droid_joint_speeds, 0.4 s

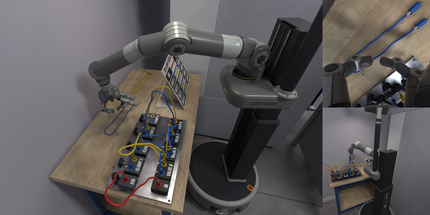R joints -21 69 -32 58 -130 -76 -17, 758 51 76, -7 -7 -100, -86 -51 9, 14, tips 0 -20 158, 30 125 157, 0 18 160, -30 122 159. Torso joints 868. Base. Camera 430 793 747, 6 -76 -65, -100 -6 -2

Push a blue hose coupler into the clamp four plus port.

[0.18, -0.07, -0.05, 0.19, 0.14, 0.05, 0.64, 0.91, 0.000, 0.000, 0.000, 0.000, 0.000, 0.000, 0.000, 0.000, 0.000, 0.000, 0.000, 0.000, -0.001, 0.000, 0.000, 0.000]
